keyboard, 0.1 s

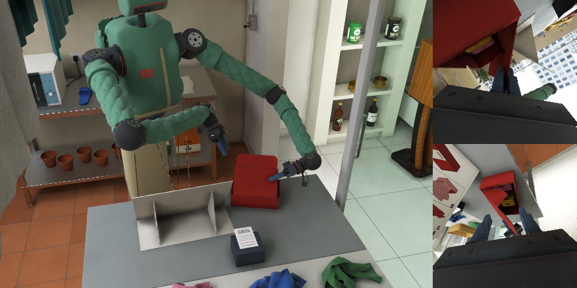R 23 1124 1651, 44 85 -28, 22 19 96, 60. L 235 1225 1550, -91 36 -18, -13 -68 -72, 8. Base. Camera 2138, -1 55 84, 100 2 0

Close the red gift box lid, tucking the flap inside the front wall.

R> d21 f2 s5 e1 j3 L> d1 f5 w3 k4 j1 x1
